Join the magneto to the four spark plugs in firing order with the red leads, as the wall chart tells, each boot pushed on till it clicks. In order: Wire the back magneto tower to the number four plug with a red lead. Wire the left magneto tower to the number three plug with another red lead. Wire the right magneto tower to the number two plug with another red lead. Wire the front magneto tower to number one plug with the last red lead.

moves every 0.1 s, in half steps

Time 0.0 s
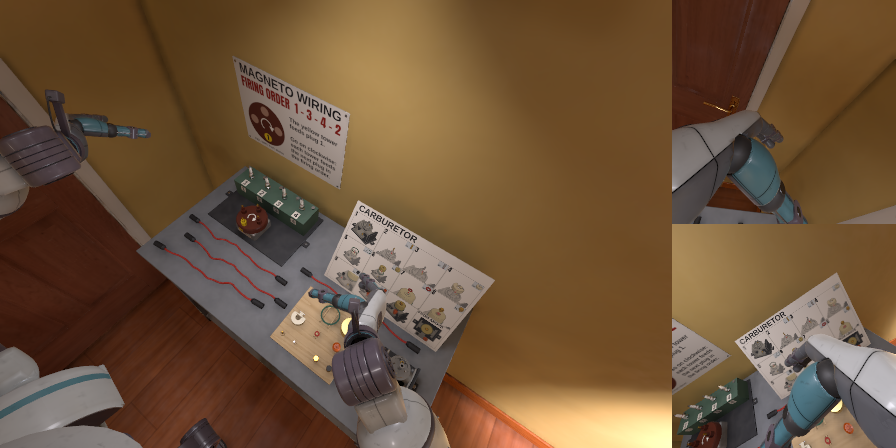C556 R517667321447556563585535540119t521486652i530630654m506630655e568700198 L378628402541553574591485461119t521513652i530370654m506370654e283636313

hold
R500496500 L500496500e498488493
R500484500e491504512 L498486499e495460480
R499470498e485500519 L499472498e493436471
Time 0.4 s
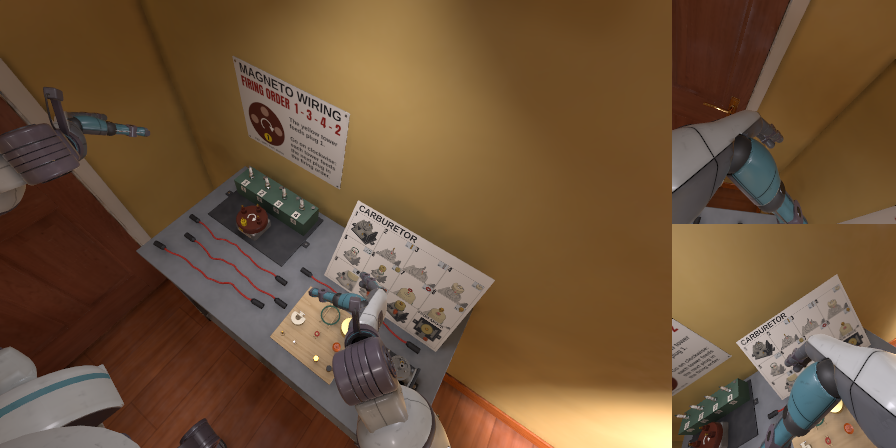C556 R517664321447556563585535540119t521486652i530630654m506630655e568700199 L378626402541553574591485461119t521513652i530370654m506370654e282633311

R499460498e483488518 L499458496e496424470
R501450498e485476517 L499450498e497422474
R500444500501500498500e485470519 L498444499e498424477
R499446502e488466515 L500448500e498432483
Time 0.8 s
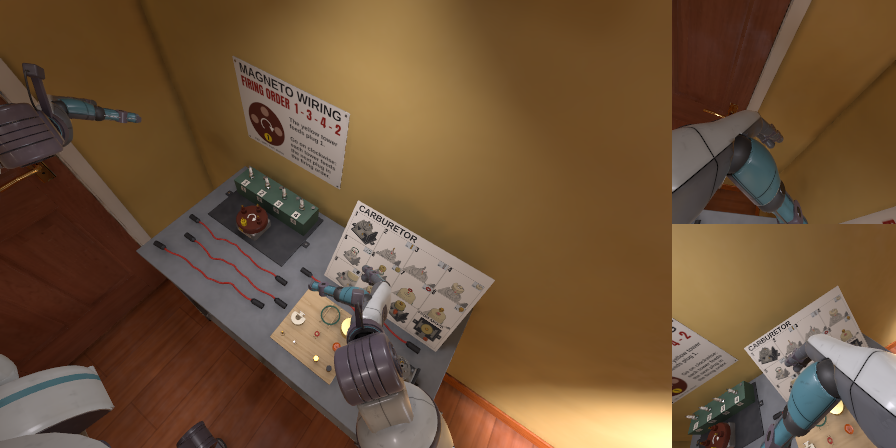C556 R517653320447556564585534541119t521486652i530630654m506630655e564695203 L378615402541553574591485461119t521513652i530370654m506370654e282617306

R498454501e489466510 L500452500e499440487
R498458499e490468508 L500456500501500498500e499444489
R500458500e491470504 L500460500e499448489
R502458501e490468506 L501458498e498448491
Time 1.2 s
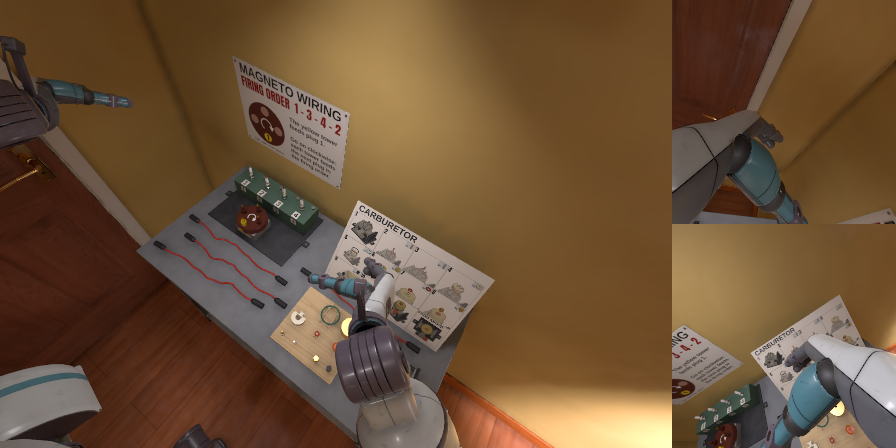C556 R516644320447556564585534541119t521486652i530630654m506630655e562688205 L378606402541553574591484461119t521513652i530370654m506370654e282605303

R500458500e490468506 L501456498e498448491
R500456500e490466506 L500456500e500448492
R500460500e491468504 L500462500e500452494
R500462500e489470501 L500462500e498452493
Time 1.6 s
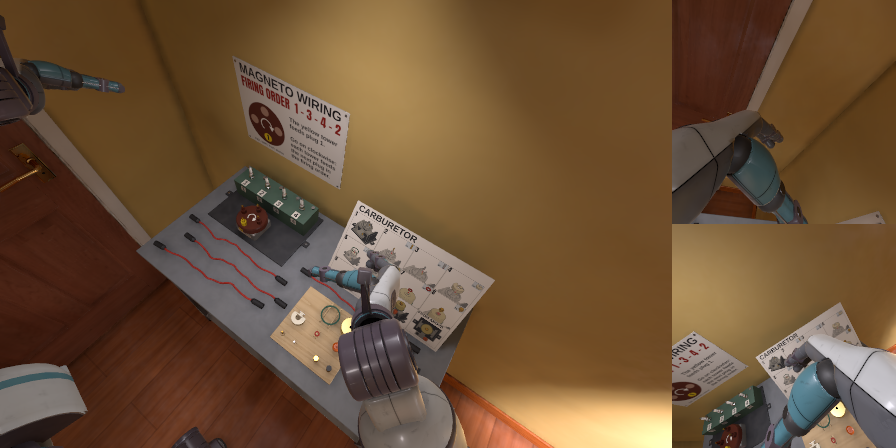C556 R517636320447556564585534540119t521486652i530630654m506630655e560681206 L378597402541553574591484461119t521513652i530370654m506370654e282594302

R500460500e489468503 L500458500e498448493
R500456500e486466505 L500456500e500444492
R500460500e484470504 L502458501e500442492
R499468502e483474502 L502466501e500444494
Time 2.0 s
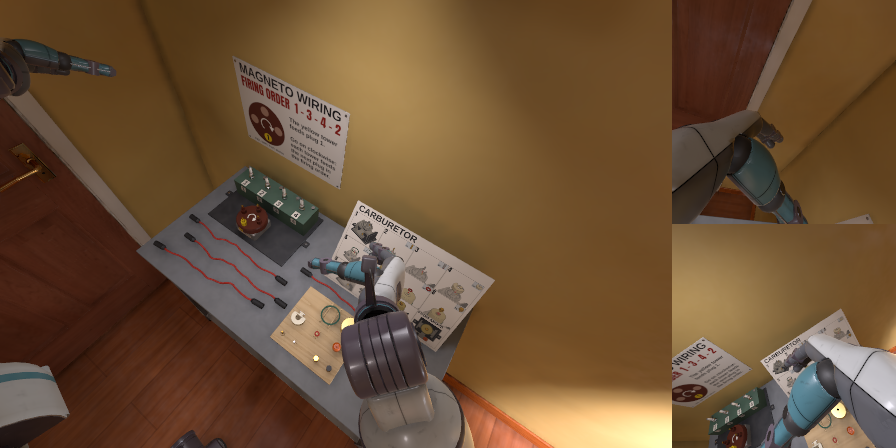C556 R516627320447556564585534541119t521486652i530630654m506630655e558675207 L378588402541553574591484461119t521513652i530370654m506370654e282582301

R501482502e482484497 L503478503499500502500e499450496
R501494502499500502500e483500502 L503494503e501466496
R502502501e491508504 Le501484496
hold
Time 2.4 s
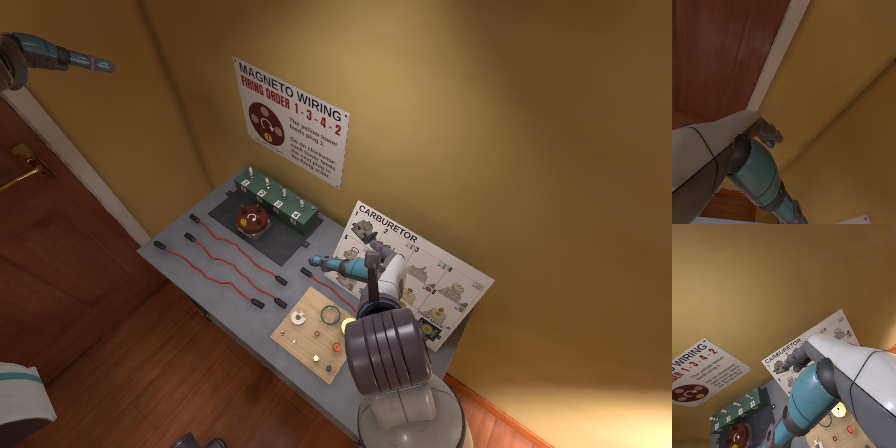C556 R517627320446556563584535540119t521486652i530630654m506630655e554674207 L378588402541554574591485461119t521513652i530370654m506370654e282575300

hold
hold
hold
Li499500500m500504500
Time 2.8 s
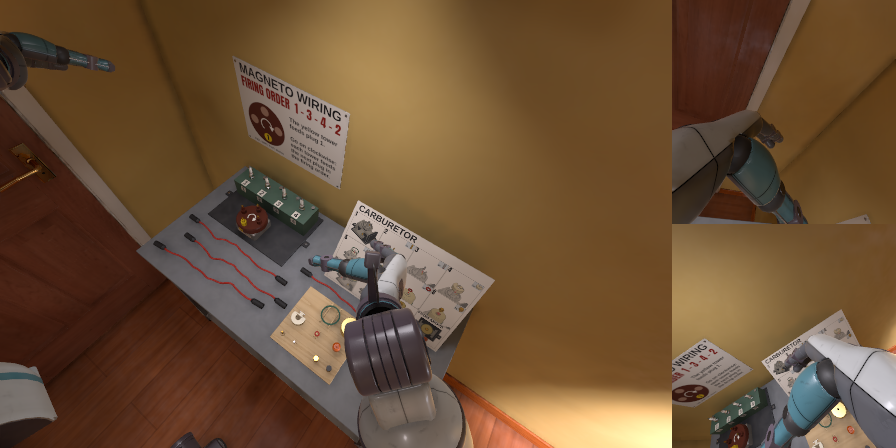C556 R517626320446556563584535540119t521486652i530630654m506630655e555674207 L378587402541553574591485461119t521513652i530370654m506370654e282575300

Li497500500m500529496
Li494500499m501562475
Li493500499m502562452
Lm502537450
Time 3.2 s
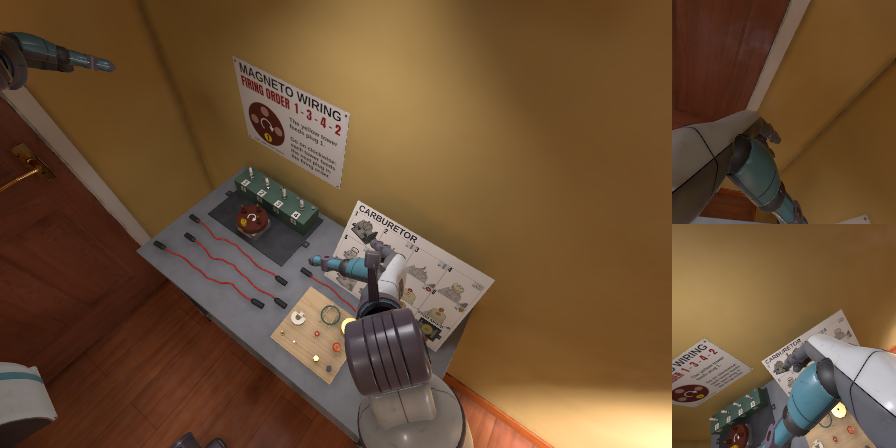C556 R517626320446556563584535540119t521486652i530630654m506630655e555674207 L378587402541553574591485461089t521514652i523371653m507439616e282575300

Lm502513471
hold
Lm500502493
hold
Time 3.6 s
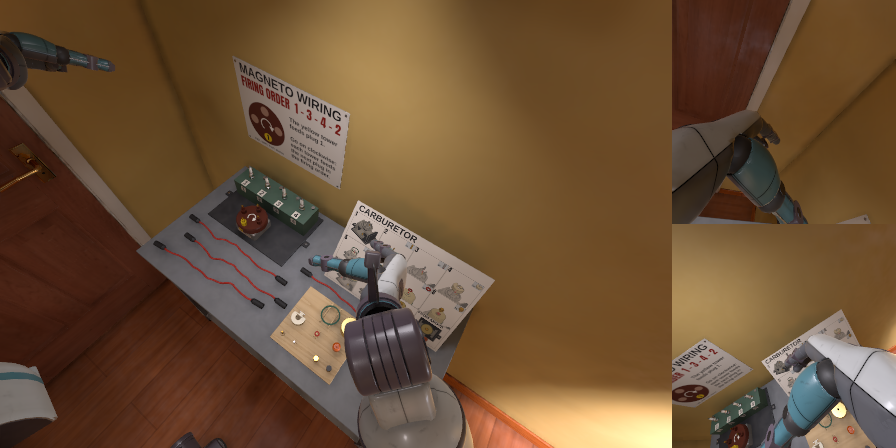C556 R517626320446556563584535540119t521486652i530630654m506630655e555674207 L378587402541553574591485461085t521514652i522371653m508445595e282575300

hold
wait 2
Ri499500500m500494500
Ri496500500m500465495
Ri494500499m501435470
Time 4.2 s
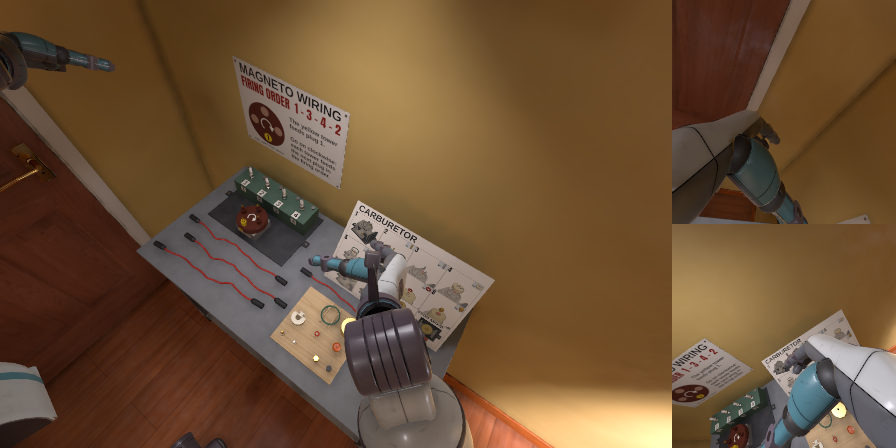C556 R517626320446556563584535540116t521486652i528629654m506616654e555674207 L378587402541553574591485461085t521514652i522371653m508446593e282575300

Ri493500499m502439449
Rm503466449
Rm502490470
Rm501498490
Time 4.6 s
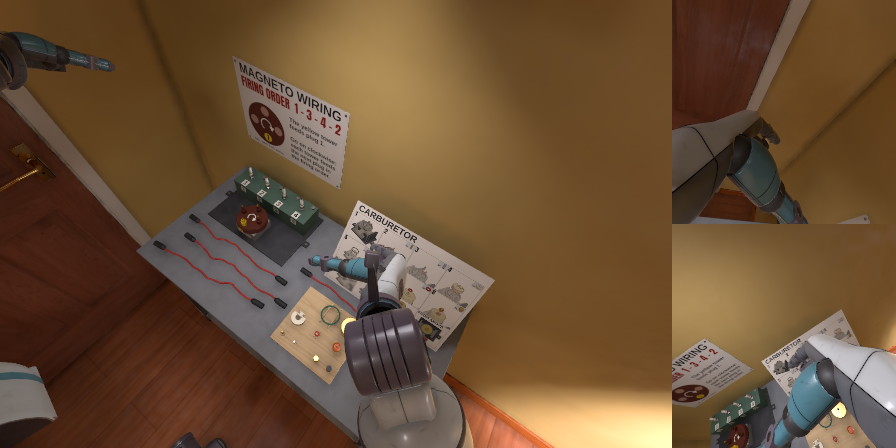C556 R517626320446556563584535540085t521486652i521629653m508555596e555674207 L378587402541553574591485461085t521514652i522371653m508446593e282575300

Rm500499497
hold
Rm500500499
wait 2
R510506501499502496500t500503501i500490502 L511524490492502492500t500497501i500510502
R520512501499504489500t500507501i500486502 L522548481482502483500t500493501i500514502
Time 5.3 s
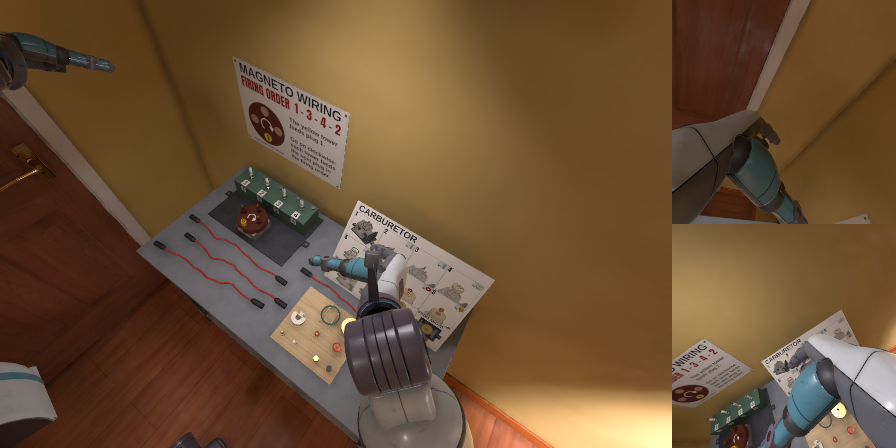C556 R517626320447557563585534540083t521487652i521626653m509554593e555674207 L379589401542554573590482461083t521513652i522373653m508446593e282576300

R527518501498506485500t500509501i500486501 L532568473475502477500t500491501i500515501
R529518500498506485500t500510500i500489500 L533572471471502476500t500490500i500511500
R532520498498506485500t500510500i500490500 L535576468469504475500t500490500i500510500
R532520498498504483500t500510500i500490500 L536574466469504475500t500490500i500510500
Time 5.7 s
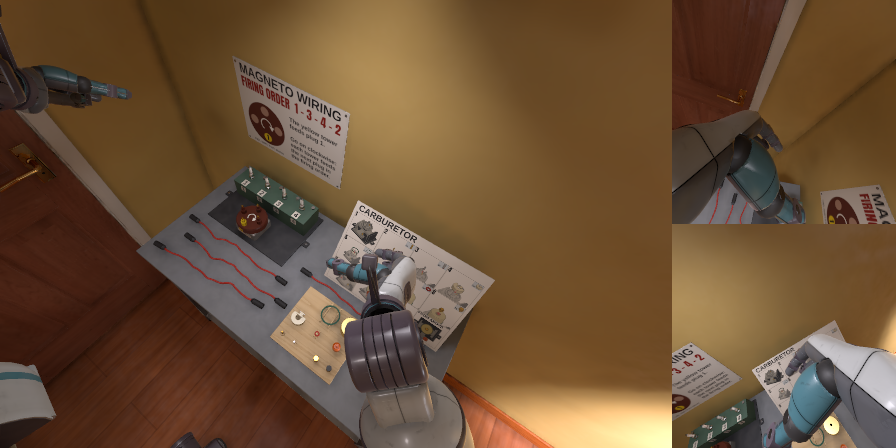C556 R524631321456563564590525536061t522500653i521609654m509554593e556673203 L386603395553558562585460465061t522500653i522391654m508446593e281584305

R530520498498504483500t500510500i500489500 L536574466469502475500t500490500i500511500
R529520500498506485500t500511500i500489500 L536570466469502475500t500489500i500511500
R529520500498506485500t499511500i500489500 L537564464470502473500t500489500i500510500
R530518498496506484500t500511500i501490500 L537560462469500475500t500489500i501510500
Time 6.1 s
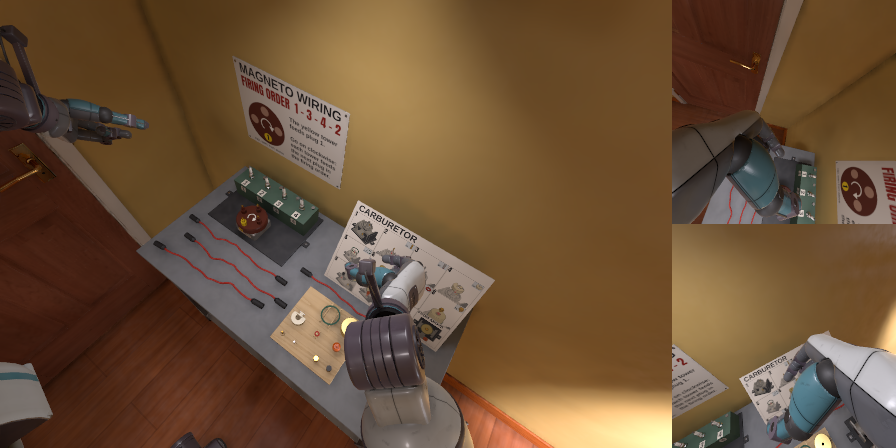C556 R531635320466568565593515533041t521513653i521595655m509554593e558673199 L394618387565559549575438475041t522487653i522405655m508446593e280592308

R528516495496504484500t500511500i501490500 L538554460469500475500t500489500i501511500
R528516497496504484500t500510500i500496500 L538550458469498475500t500490500i501509500
R528518495498504485500t500510500i500496500 L538548458469498475500t500490500i500504500
R526518495496504484500t500510500i500496500 L541544457469498477500t500490500i500503500
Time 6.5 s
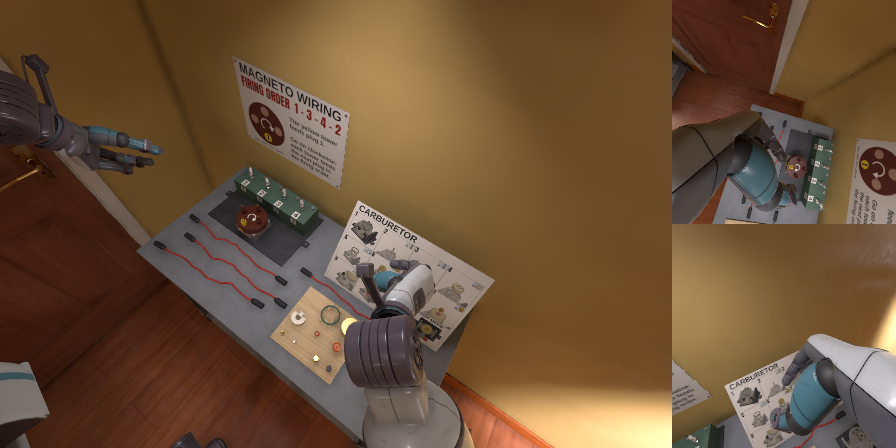C556 R537639319476573564595506530024t521526653i522586655m509554593e559672195 L403629378574555538562422491023t521474653i523416655m508446593e279597310

R526516495496504484500t501501500m500500499 L541540457469498477500t500499500i500504500
R526514497496504484500t501511498i502485497m500500497 L541536457469496477500t501490498i502515497m500500497
R524516494495504486500t500501500i500499500m499500500 L538532458467496477500t500499500i499500500m501500500
R525516492495504486500t500502500i500499500m500500501 L538528458467496477500t500497500i499500500m500500501
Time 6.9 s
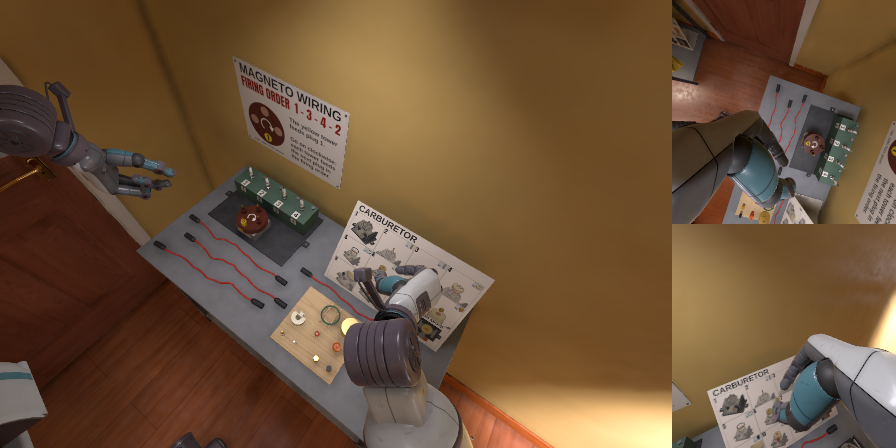C556 R543642318485577562596496527010t522535652i524576653m508554591e560671192 L412637368582550529548413512010t522466652i524425653m508446591e279600312

R525516492495502486500t500511498i501492498m500500499 L540524459469494477500t499501501i499493502m500500502
R524516494493502486500t500500501i500503501m500500501e507488481 L539520461469494477500
R524514494493504486500m500500501 L539516461468494479500i500497500
R523512492493504486500 L539512463468492479500
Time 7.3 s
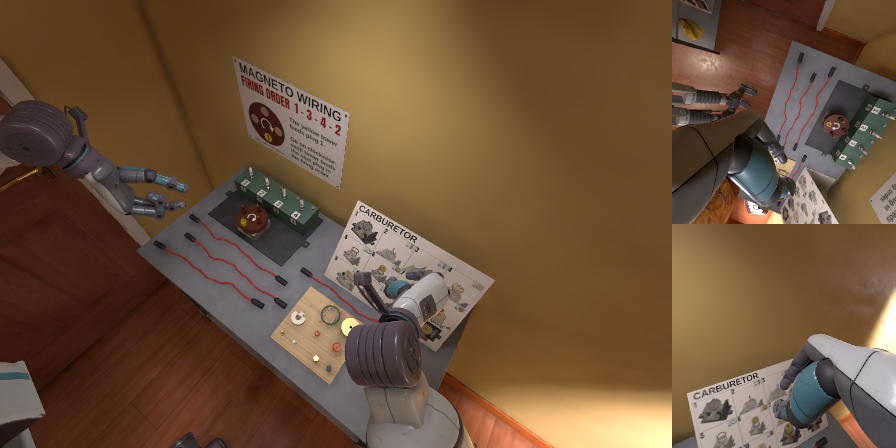C556 R548646317495581558596488526010t522536653i524579655m508554593e561669188 L421640359588542523533412534014t521467653i523418655m508446593e280603313

R523516492493502486500i499503500 L541512463466492479500
R523514492493502486500t500499500 L540510465466492479500
R523516492493502486500 L540506467468492481500
R523514492493502488500 L537504469468492481500
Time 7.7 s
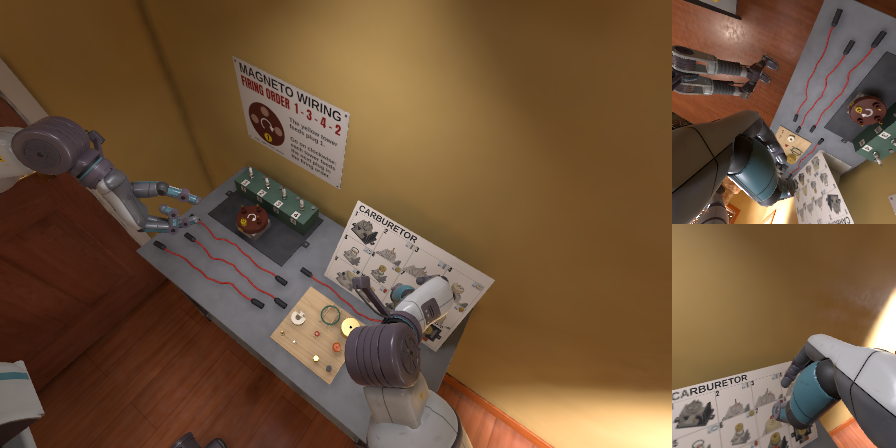C556 R553649315504584555594479525014t522534654i523582655m509554593e562668185 L429642352592534521518419556015t521467653i523418655m508446593e281606316

R521514491493502488500 L539500471468492481500
R521512491493502488500 L538500473465490482500e508524517
R521514491493502488500 L537498477465490482500
R521514491493502488500 L537496479467490485500
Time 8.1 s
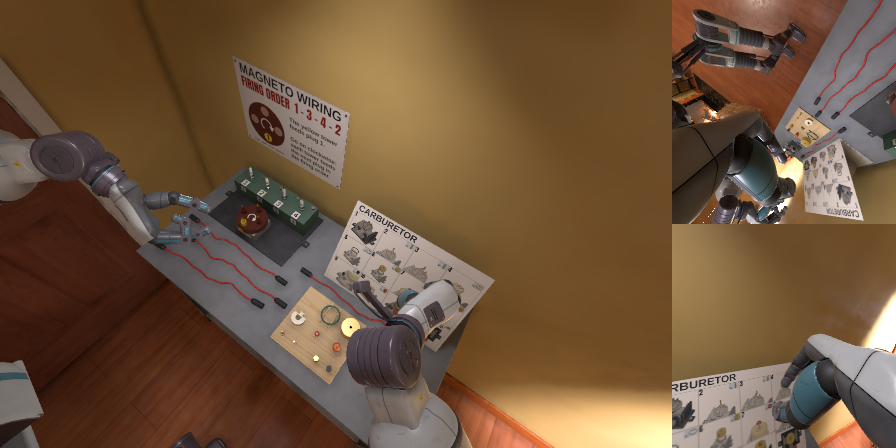C556 R558652312512586550593472525014t522534654i523582655m509554593e563667183 L437642346594528520503434575015t521467653i523418655m508446593e282610319

R521512491493502488500e504488485 L538492481467490485500
R521512491491502487500 L538492481467490485500
R521514491491502487500 L537492485467488485500
R519514491490500489500 L539494488464488486500
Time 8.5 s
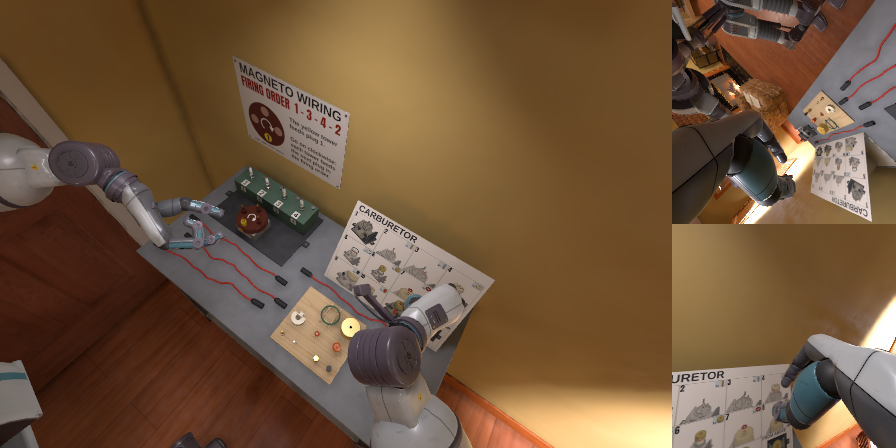C556 R563655310521587545590465526014t522534654i523582655m509554593e563665180 L445640342595523522491454588015t521467653i523418655m508446593e285613323

R519514491492500490500 L538494491464488486500
R519512491492502490500 L537492493466488487500
R519514491490502489500 L536494497466488489500
R519512491490500489500 L537494500465486491500
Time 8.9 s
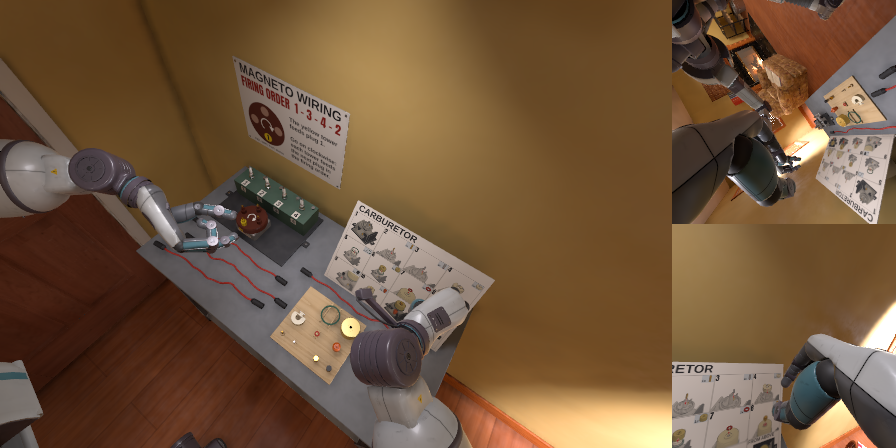C556 R567657308528588539588460528014t522534654i523582655m509554593e564664178 L453639341594521525479479596015t521467653i523418655m508446593e288617328

R517514490490500489500 L537494502465486491500
R520514489490500489500 L537494502465486491500
R520514489490500489500 L538496504465486491500
R520514489490502489500e505488489 L540500506465486493500
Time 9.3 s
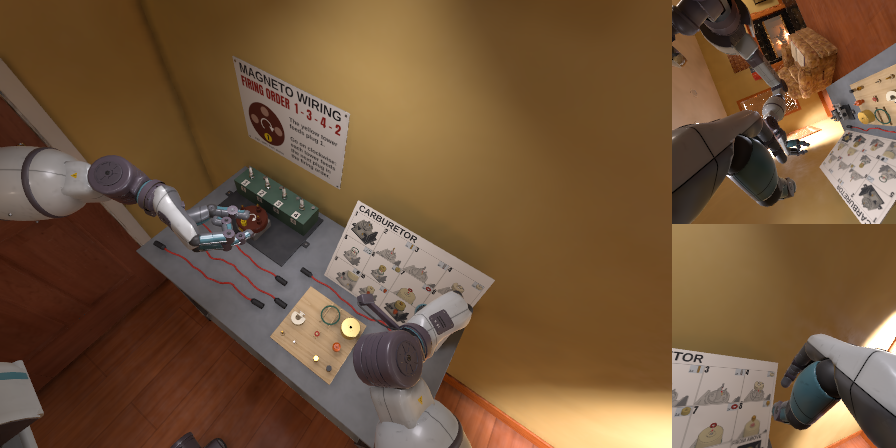C556 R572660306534588533584456531014t522534654i523582655m509554593e564663176 L461637341593523529469505595015t521467653i523418655m508446593e293621332

R517514490490502491500 L539502508464486495500
R517514490488500491500 L539504510466486495500
R517512490488500491500 L540506513466484497500
R518514488488500491500 L542508513466484497500
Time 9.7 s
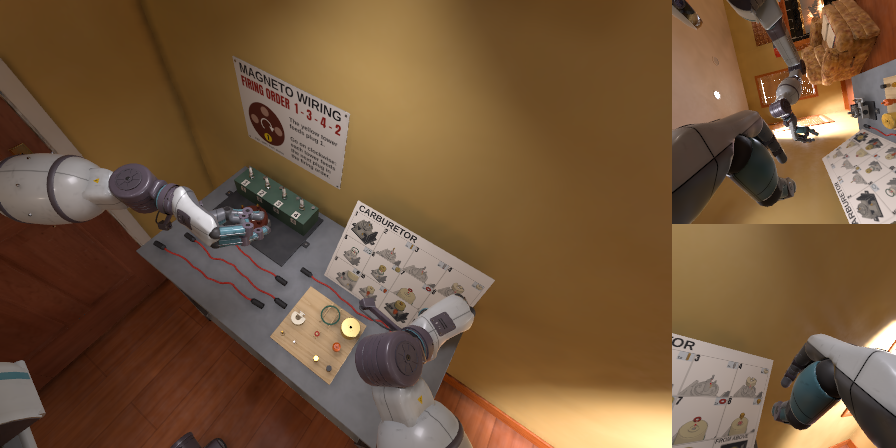C556 R576663303541588525581452534014t522534654i523582655m509554593e565661174 L469639344590529532460529587015t521467653i523418655m508446593e298627338

R520516489490500491500 L541508515466484497500
R520514489490500491500 L543512516465484499500
R517514490488500493500 L543516518465482501500
R517516490488500493500 L543520518467482501500
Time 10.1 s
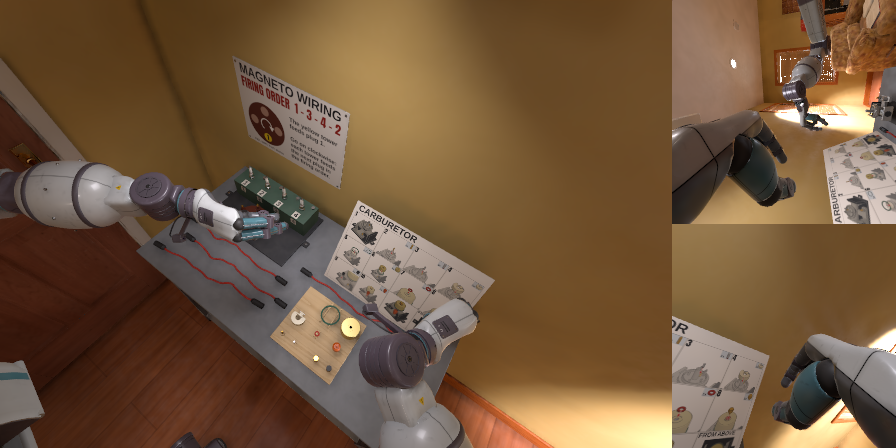C556 R580666300546587518578450538014t522534654i523582655m509554593e565661172 L478642347586537534450550571015t521467653i523418655m508446593e305633343

R515514490489500493500 L539520517472484503500
R513512491491500495500 L536520514476486504500
R513512491491500495500 L534520513476486504500
R515514490489500495500 L538528514472484505500
